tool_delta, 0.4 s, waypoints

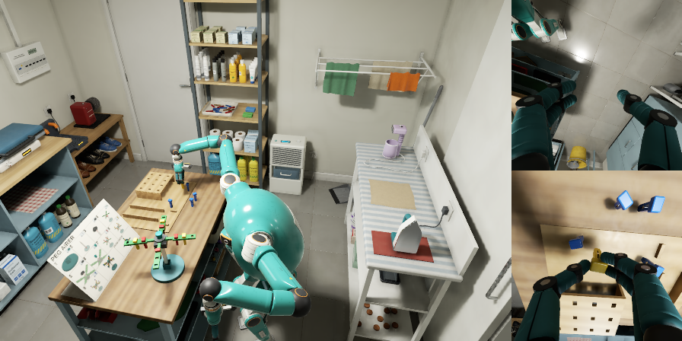R -495 1256 1662, 0 100 0, -6 0 -100, 15, tips 0 -17 145, 12 13 145, -12 18 147. L -164 1159 634, -1 100 -1, 13 -1 -99, 59, tips 0 39 145, 12 -37 146, -12 -37 146. Base. Camera 2201, -1 58 81, 100 2 0

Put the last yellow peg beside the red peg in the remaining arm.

R507560432500501481485t500505498i500499500m500491497 L500499500500500500501t500500500i500500500m500500500 B500500500
